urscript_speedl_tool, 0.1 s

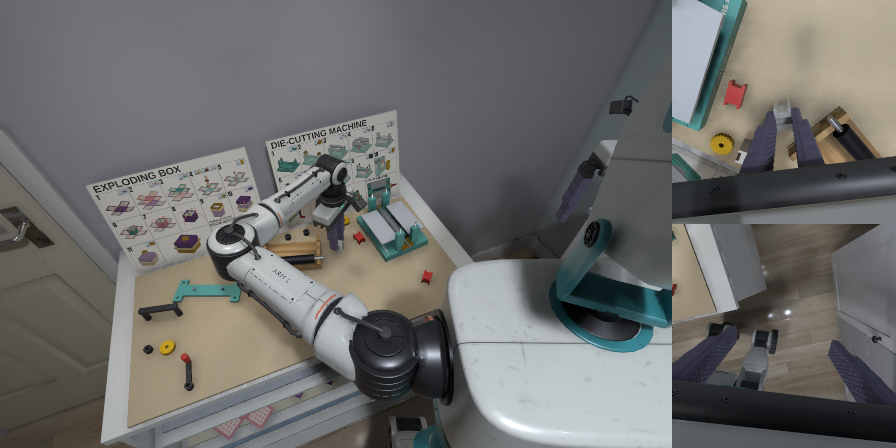R 511 528 499, 0 100 0, 100 0 -1, 128. L -39 745 632, 0 100 0, -51 0 -86, 21. Base. Camera 784, -4 73 69, 100 6 0

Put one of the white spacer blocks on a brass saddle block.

speedl(in_tool([0.000, 0.000, 0.000, 0.00, 0.00, 0.00]), a=5) # right
rq_move(0) # right
speedl(in_tool([0.000, -0.001, -0.070, 0.00, 0.00, 0.00]), a=5) # left
rq_move(254) # left
set_base([0.000, 0.000, 0.00])
